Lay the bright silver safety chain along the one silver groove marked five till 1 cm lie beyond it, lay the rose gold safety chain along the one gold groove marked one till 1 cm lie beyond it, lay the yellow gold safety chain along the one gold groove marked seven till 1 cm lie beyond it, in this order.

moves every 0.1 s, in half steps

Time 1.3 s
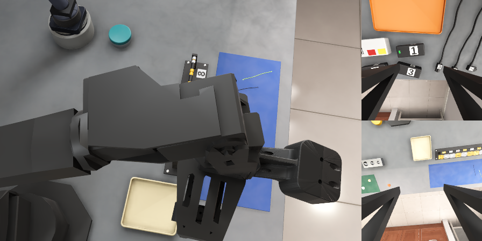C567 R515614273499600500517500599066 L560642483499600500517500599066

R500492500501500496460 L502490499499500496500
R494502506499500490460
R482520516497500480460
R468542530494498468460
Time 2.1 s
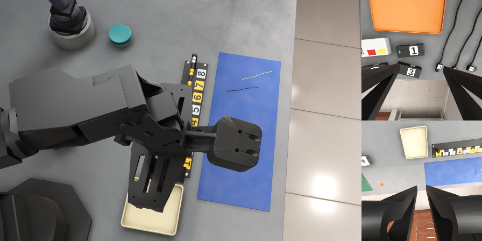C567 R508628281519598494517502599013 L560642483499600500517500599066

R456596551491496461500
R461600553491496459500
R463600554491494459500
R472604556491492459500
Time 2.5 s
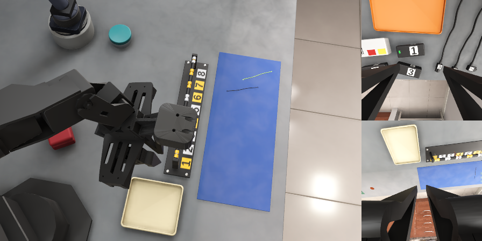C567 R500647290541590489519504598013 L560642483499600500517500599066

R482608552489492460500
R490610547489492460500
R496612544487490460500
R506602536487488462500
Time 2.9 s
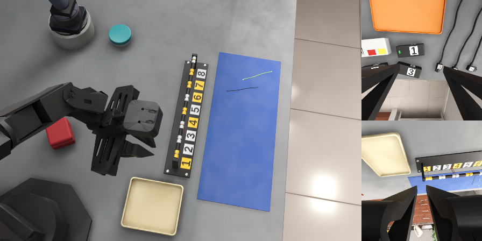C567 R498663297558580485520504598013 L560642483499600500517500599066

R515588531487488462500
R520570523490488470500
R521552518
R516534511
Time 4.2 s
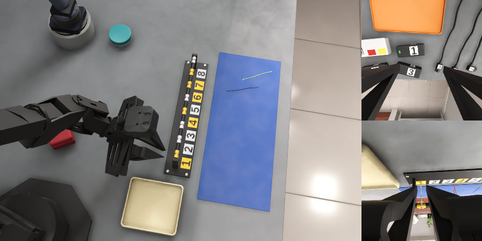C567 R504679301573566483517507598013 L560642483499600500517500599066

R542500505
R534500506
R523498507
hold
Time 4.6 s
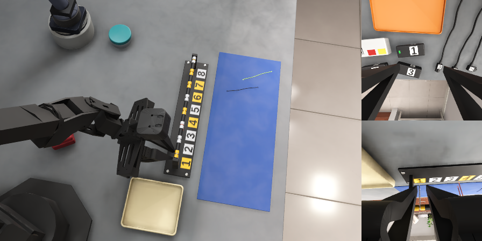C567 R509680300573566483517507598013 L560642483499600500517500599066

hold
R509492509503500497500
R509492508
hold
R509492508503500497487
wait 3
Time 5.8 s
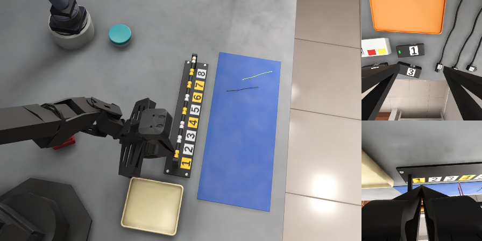C567 R510680301573566483517506598000 L560642483499600500517500599066

R504492507501500497500
R493484504
R481474500
R477454499501500497500
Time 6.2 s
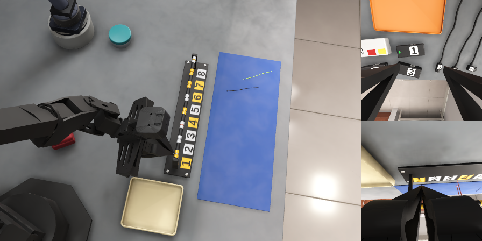C567 R508679301573566483517507598000 L560642483499600500517500599066

R477442495
R496434493502502499500
R515436495504504499500
R539452502
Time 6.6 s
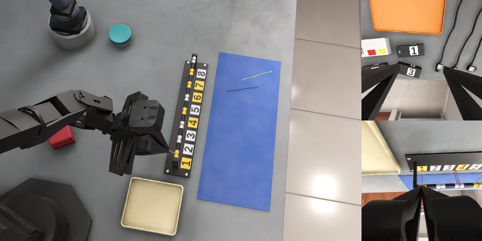C567 R507671299573566482516509598000 L560642483499600500517500599066

R553468514506504498500
R551482546
R544492582
R533494618
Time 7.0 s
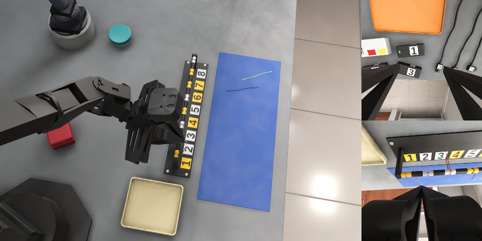C567 R513669304572567482518507598000 L560642483499600500517500599066

R523494638
R511494629
R504494608501500497500
R496494577
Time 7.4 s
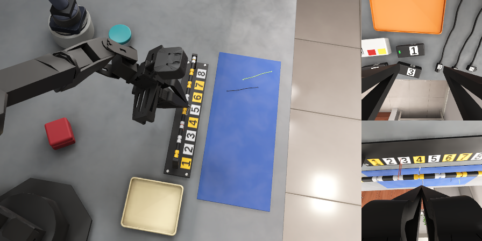C567 R515670324572567482517508598000 L560642483498600500517500599066

R492492553503502497500
R492490540
R497488535
R502488531
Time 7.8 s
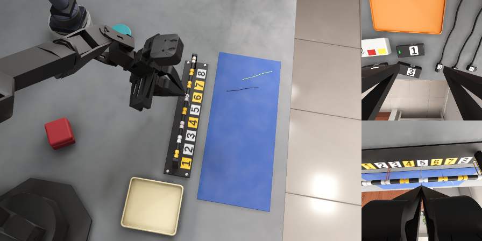C567 R514670330572566481518508598000 L560642483498600500517500599066

R504490526502500499500
R504490520
hold
hold
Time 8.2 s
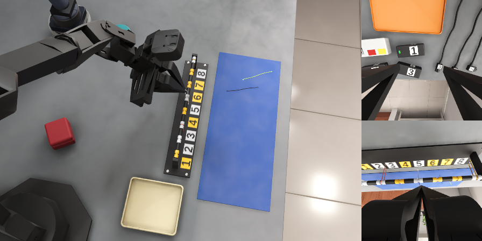C567 R514670331572567481518508598000 L560642483498600500517500599066

hold
hold
hold
hold
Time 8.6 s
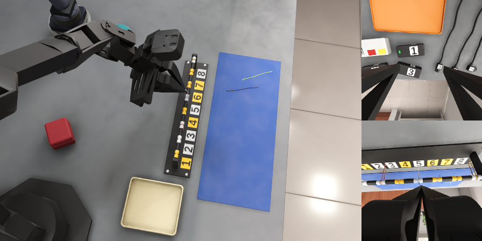C567 R514670332572567481518508598000 L560642483498600500517500599066

hold
hold
hold
hold
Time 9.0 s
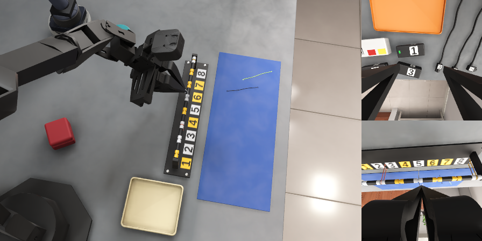C567 R514670332572567481518508598000 L560642483498600500517500599066

hold
hold
hold
hold
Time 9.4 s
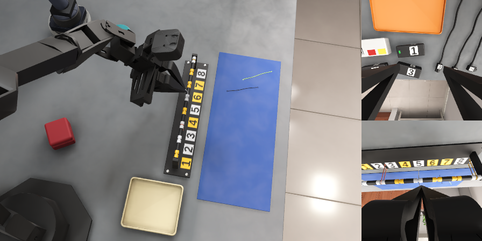C567 R514670332572567481518508598000 L560642483498600500517500599066

hold
R494498506501498497500
R487510504
R482524502
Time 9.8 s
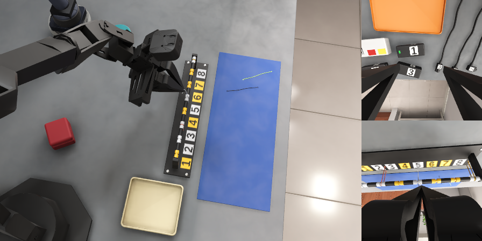C567 R513671332572567482518507598000 L560642483498600500517500599066

R484538497502496499500
R497540492
R511538490501498497500
R518528492
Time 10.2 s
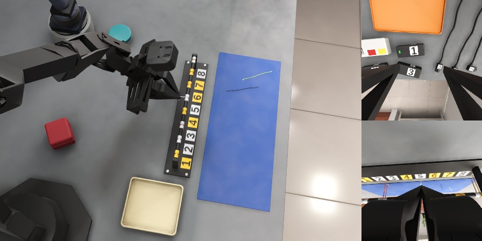C567 R512677331573567483517507598000 L560642483498600500517500599066

R519520494499500498513
R514510497
hold
hold
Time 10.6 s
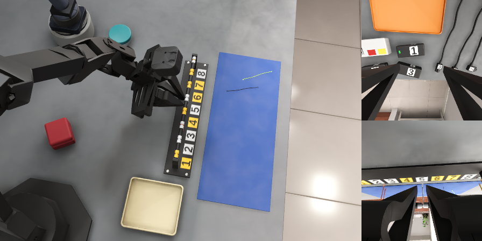C567 R514680330573566482517507598013 L560642483498600500517500599066

hold
hold
R494492502503500497500
R483486499
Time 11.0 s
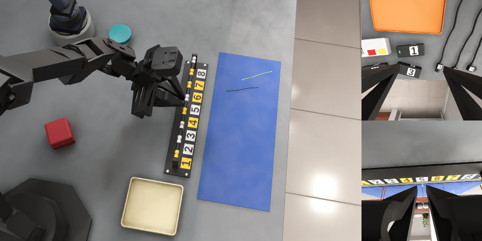C567 R514680330573566482518507598013 L560642483498600500517500599066

R473484488
R470480472503498495500
R477480449
R486484433505500496500
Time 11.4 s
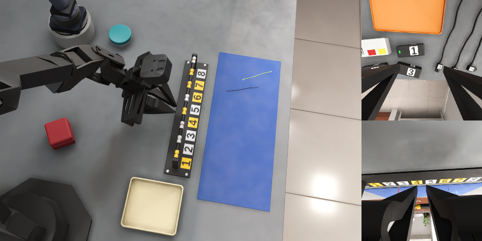C567 R509680325573566482517507598013 L560642483498600500517500599066

R495488434
R503490446
R511496465
R516502480502498499500
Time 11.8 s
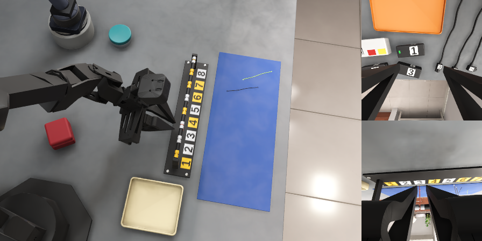C567 R509680317573566482518507598013 L560642483498600500517500599066

R523500492
R523496501
R520496504501500497500
hold
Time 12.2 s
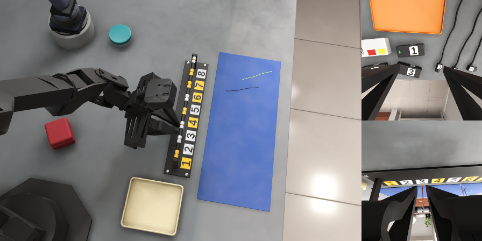C567 R512681315573566482518507598013 L560642483498600500517500599066

R512492511
hold
hold
hold
R507492508503498497487
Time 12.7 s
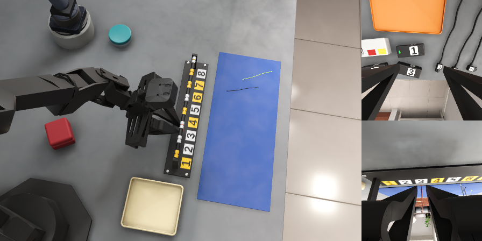C567 R512681315573566482518507598012 L560642483498600500517500599066

hold
hold
hold
R504492505
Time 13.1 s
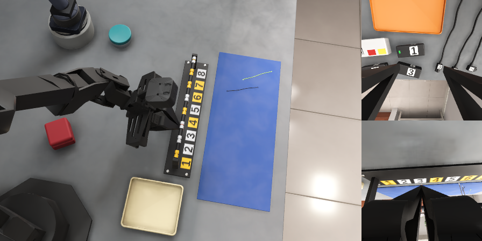C567 R512681315574565483517507598000 L560642483498600500517500599066

R492482503
R480470503
R474448504
R479432507
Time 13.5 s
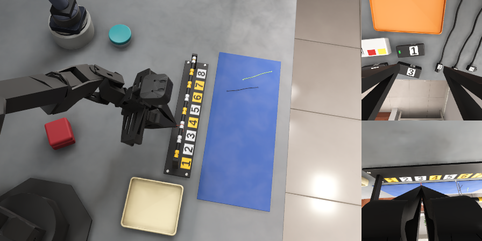C567 R509677316573566483516507598000 L560642483498600500517500599066

R499428503504502499500
R520432497506504498500
R541444497
R551458489
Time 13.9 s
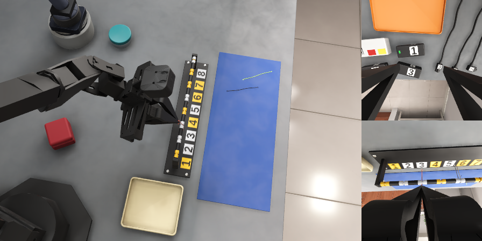C567 R511670314573566482517508598000 L560642483498600500517500599066

R540474470508502497500
R523482448506500498500
R501488439
R482496439
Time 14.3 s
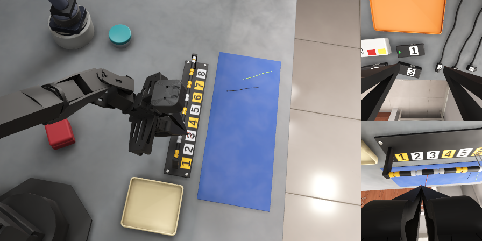C567 R514669306572567482518507598000 L560642483498600500517500599066

R475498456
R473496469
R477494476
R483492480
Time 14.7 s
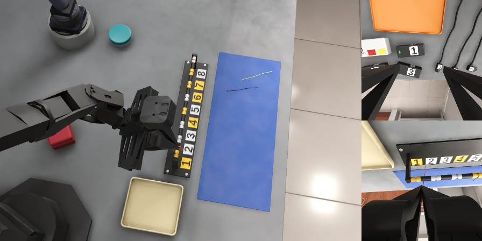C567 R510670301572567482518507598000 L560642483498600500517500599066

R488492483
R493492485
R497492491
hold
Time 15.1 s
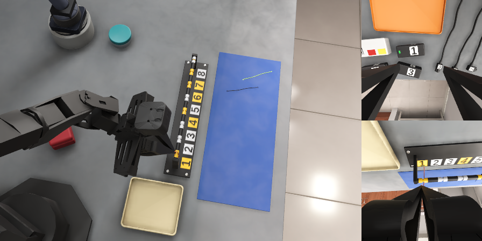C567 R509670298572567482518507598000 L560642483498600500517500599066

hold
hold
hold
hold
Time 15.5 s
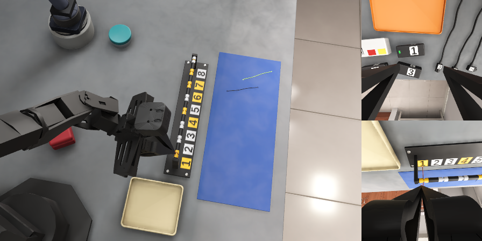C567 R509670298572567482518507598000 L560642483498600500517500599066

R491500503501498497500
R484512508
R481526513
R488538515
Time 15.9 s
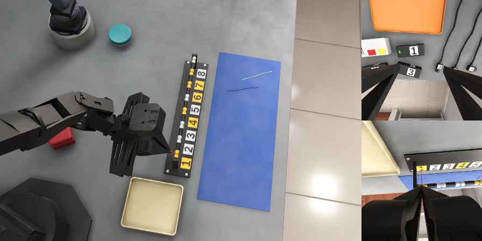C567 R506673299573566483518505598000 L560642483498600500517500599066

R499544511
R511542507
R517530507499496498500
R521516506501498497513
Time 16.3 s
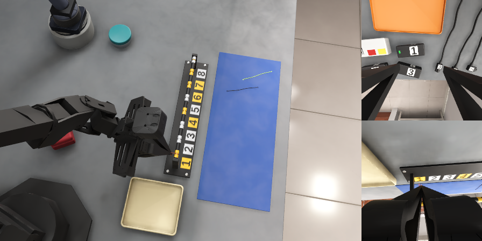C567 R508679301573566483517506598001 L560642483498600500517500599066

R516506505
hold
hold
hold
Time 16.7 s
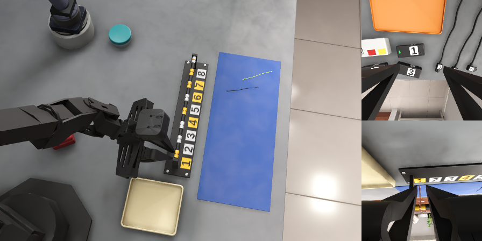C567 R509680300573566483517506598013 L560642483498600500517500599066

hold
hold
hold
hold
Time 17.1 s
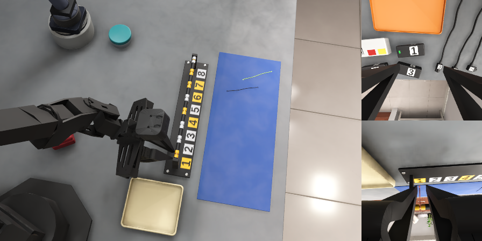C567 R509680300573566483517506598013 L560642483498600500517500599066

hold
R496488514
R489482523
R487484544
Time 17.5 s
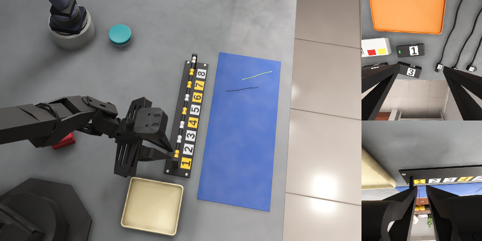C567 R507680301573566483517507598013 L560642483498600500517500599066

R495486567503498501500
R503492592503500501500
R509498611501500504500
R515498621
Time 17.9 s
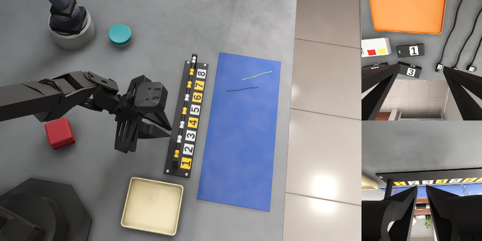C567 R507680315572568483516507598013 L560642483498600500517500599066

R518498625503500503500
R522496623504502505500
R525494620503502509500
R528490621504502513500
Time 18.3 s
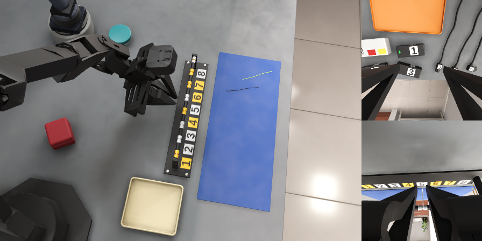C567 R510680333569571483516508598013 L560642483498600500517500599066

R527488620505502515500
R527490611506502513500
R523492594505502509500
R521494569
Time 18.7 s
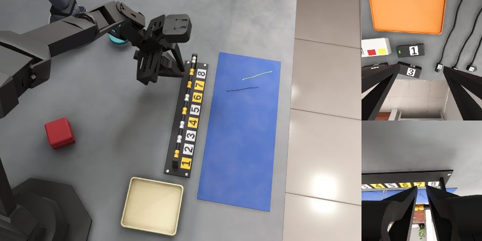C567 R514681349563576483516509598013 L560642483498600500517500599066

R518492547504502499500
R514490529
R510488518504502494500
R508488512
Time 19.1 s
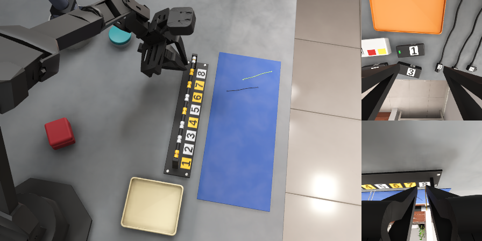C567 R515681352563576483517508598013 L560642483498600500517500599066

hold
hold
hold
R511488509502500493500
R519492506503500491500
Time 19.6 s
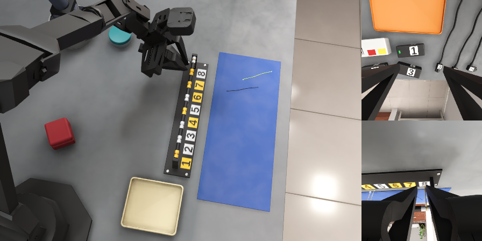C567 R516681352564575483517508598013 L560642483498600500517500599066

R520494504501498489500
R517496501501498489500
R512498498
hold
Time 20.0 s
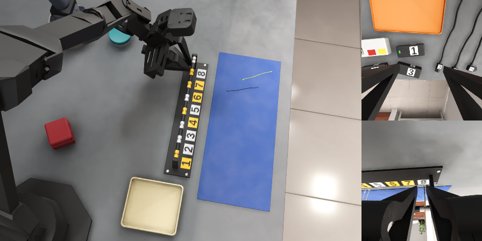C567 R518682352567572483517507598013 L560642483498600500517500599066

hold
hold
hold
R504494501499500498487
hold
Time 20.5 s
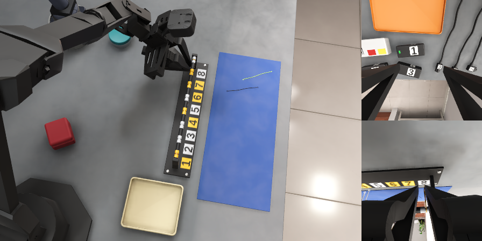C567 R518682352567572483517508598005 L560642483498600500517500599066

hold
hold
R498480507504500501500
R488458515508498504500
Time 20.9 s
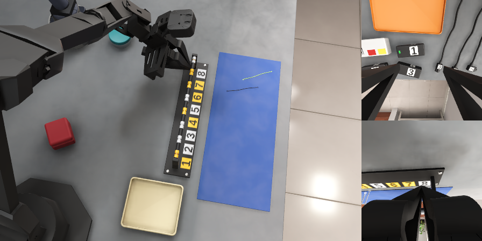C567 R517683352567572482517508598000 L560642483498600500517500599066

R481436519509498509500
R481412525511500509500
R494402525511500503500
R510406518509502491500
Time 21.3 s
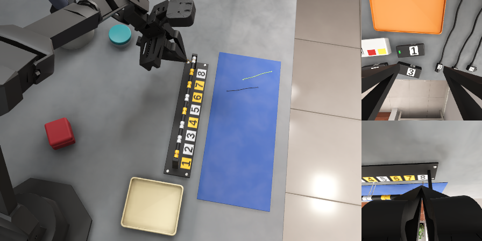C567 R515675354563576483516509598000 L560642483498600500517500599066

R528422508507502483500
R539440497506502479500
R540456487506500481500
R529464473506500485500
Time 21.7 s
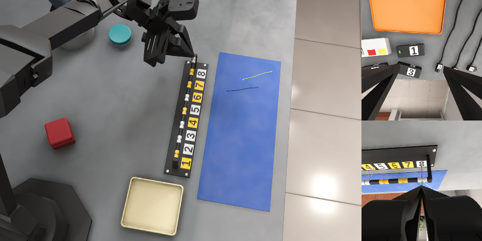C567 R519671352568571483517508598000 L560642483498600500517500599066

R511472469
R490476476
R482478483
R480478485
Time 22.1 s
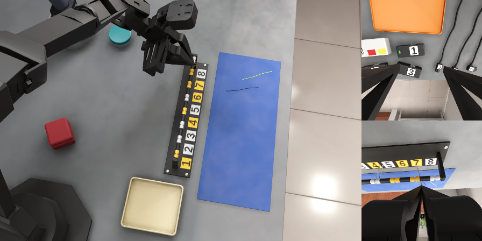C567 R518671348569570482518508598000 L560642483498600500517500599066

R483478487
R491478486
hold
hold
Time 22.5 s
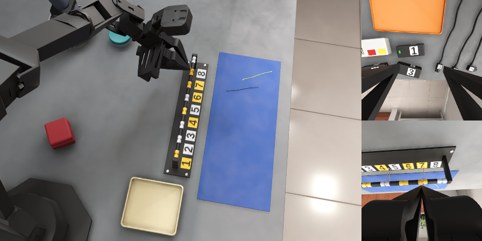C567 R516671345569570482517508598000 L560642483498600500517500599066

hold
R503476501
hold
hold
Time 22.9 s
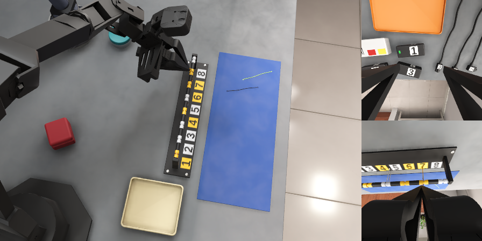C567 R516671345569570482517508598000 L560642483498600500517500599066

hold
hold
hold
hold
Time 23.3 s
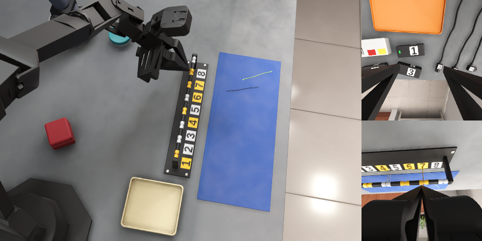C567 R516671345569570482517508598000 L560642483498600500517500599066

hold
hold
hold
hold
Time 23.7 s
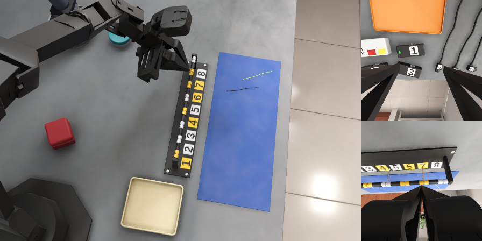C567 R516671345569570482517508598000 L560642483499600500517500599066

hold
hold
hold
hold
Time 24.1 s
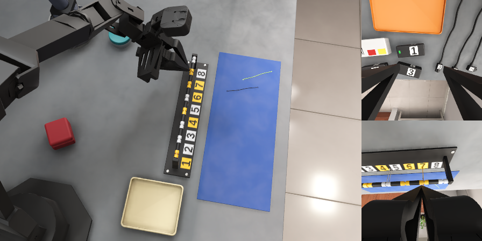C567 R516671345569570482517508598000 L560642483499600500517500599066

hold
R496478512508498499500
R490484520509498503500
R483510518507500508500
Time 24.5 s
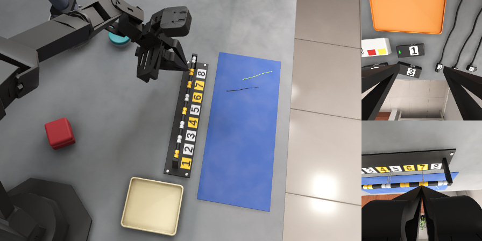C567 R515672345568571483517507598000 L560642483499600500517500599066

R484534514503500508500
R497546509501500502500
R510546505500498494500
R517532501501498489500
